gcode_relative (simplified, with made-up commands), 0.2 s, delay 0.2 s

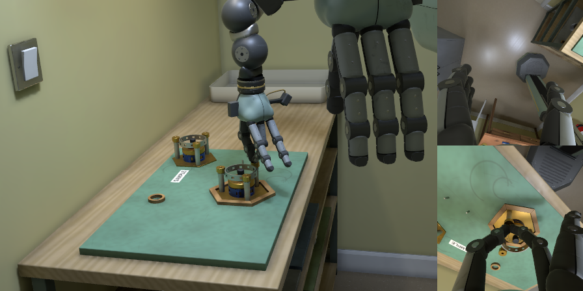R 383 -309 95, 0 -1 -100, -41 91 0, 0, tips 0 -9 145, 23 96 135, 0 5 146, -23 97 134. L 379 412 382, 0 0 -100, 0 -100 0, 126, tips 0 76 145, 23 -74 147, 0 -74 147, -23 -74 147. Base. Camera 543 924 540, -6 -95 -32, -99 9 -6

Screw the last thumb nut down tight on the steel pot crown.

T1 G91 G1 X0.5 Y-1.1 Z0.0 A-0.2 B-0.1 C-24.9 S0.0
T2 G91 G1 X0.1 Y-0.4 Z0.1
